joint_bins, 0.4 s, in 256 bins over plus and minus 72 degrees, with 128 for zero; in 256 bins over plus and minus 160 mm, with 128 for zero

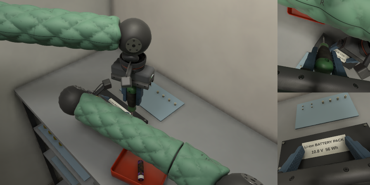R joints 48 24 -72 97 3 -100 96, 826 -84 56, 61 -45 -65, -60 -80 0, 100. L joints 83 13 -95 92 82 -83 -115, 737 -158 193, 1 0 -100, 26 97 0, 32. Torso joints 841. Base. Camera 208 -237 698, 74 8 -67, 14 -99 4

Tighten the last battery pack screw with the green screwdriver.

128 128 128 128 128 128 128 232 126 128 131 128 125 125 197 1 129 128 128 128
